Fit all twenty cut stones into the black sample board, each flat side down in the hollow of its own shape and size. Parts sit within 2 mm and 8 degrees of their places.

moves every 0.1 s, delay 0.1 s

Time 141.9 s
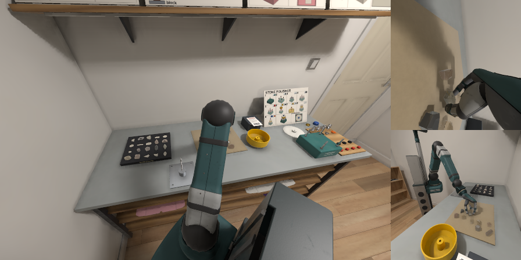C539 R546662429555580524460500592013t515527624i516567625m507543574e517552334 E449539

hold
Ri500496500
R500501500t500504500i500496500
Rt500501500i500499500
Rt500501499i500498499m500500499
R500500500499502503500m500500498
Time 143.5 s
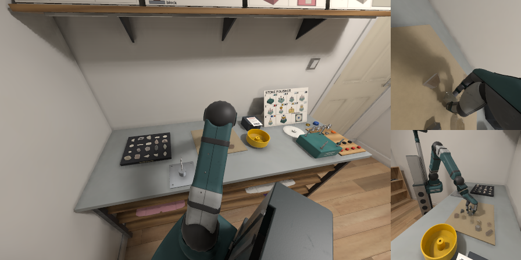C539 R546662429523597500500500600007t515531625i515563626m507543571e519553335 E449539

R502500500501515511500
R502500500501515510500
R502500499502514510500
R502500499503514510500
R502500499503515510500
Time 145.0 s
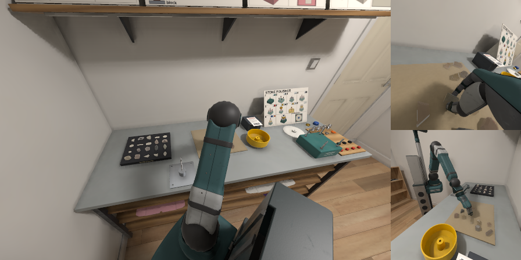C539 R547662429477595520566500575007t515531625i515563626m507543571e521552334 E449539

hold
R499495500t501507498i501493498m500500499
R499485500t501509498i501492498m500500497
R489478501500498500500i501491498
R472475502499494500500m500500497
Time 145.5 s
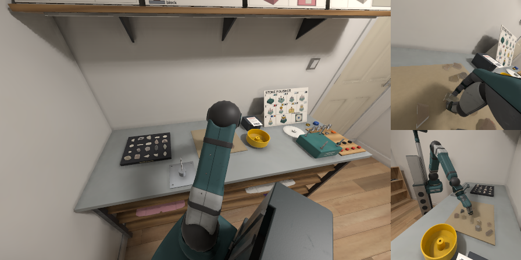C539 R546658429477595520566500575006t515532625i515563626m507543569e519550331 E449539

R456481502499491499500m500500497
R445489503499488499500m500500497
R439495504499487499500
R436498504499486499500t501509497m500500497
R436499503499486499500
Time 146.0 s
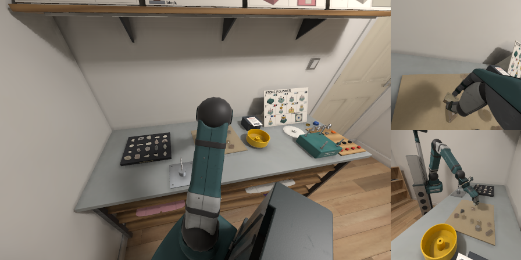C539 R520651430476596514550500587006t515532625i515562626m507543566e509546328 E449539

R435500503499486499500
R435500504500486499500m499501499
R435500504500487499500
R435499504500487499500
R434499503500487499500
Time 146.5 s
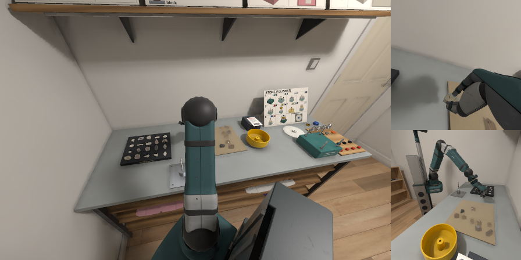C539 R487651432476597507526500597006t515532624i515563626m506544563e499547330 E449539

R434500503500487499500
R435500503500487499500
R435500503500487499500
R435500503500488499500
R438502502500489499500
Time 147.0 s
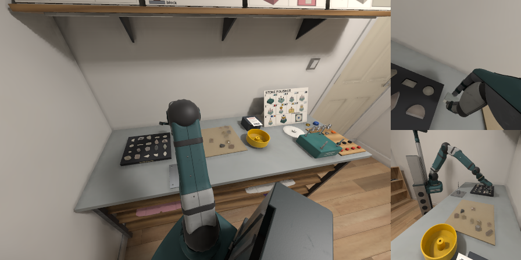C539 R456651434477597501504500600006t515532624i515563626m506544563e489551333 E449539

R442504502500490499500
R454508501501492500500
R470512501501495500500
R485512500
R494509500500499500500
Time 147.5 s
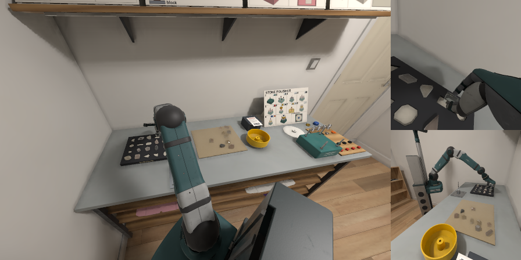C539 R431654435479598497487500599006t515532624i515563626m506544563e479559339 E449539

R498505499
hold
hold
hold
R500502500500501501500
R500504500
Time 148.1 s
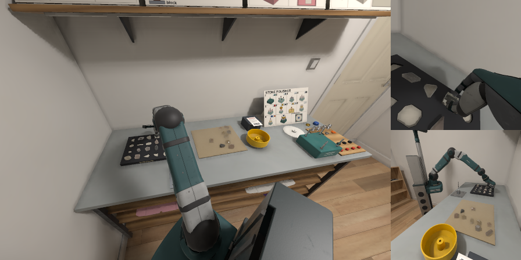C539 R429657435479598497486500599006t515532624i515563626m506544563e478560340 E449539

R500504500
R500503500
R500503500
R500503500
R500502500
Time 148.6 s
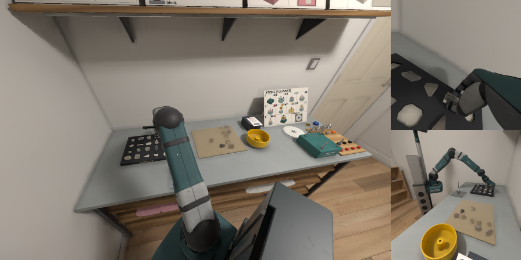C539 R429659435478598497487500599006t515532624i515563626m506544563e478561340 E449539

hold
hold
Rt500504499i501495499
R500501500t501500500i500499500
Rt500498500i500502500
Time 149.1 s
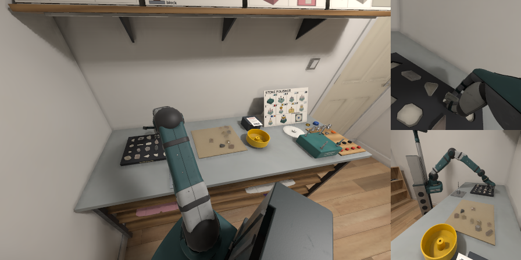C539 R429659435478598497487500599006t515532624i515563626m506544563e477561340 E449539

Rt500496500i500504500
Rt500496500i500505500
hold
Rt500499500
Ri499502500
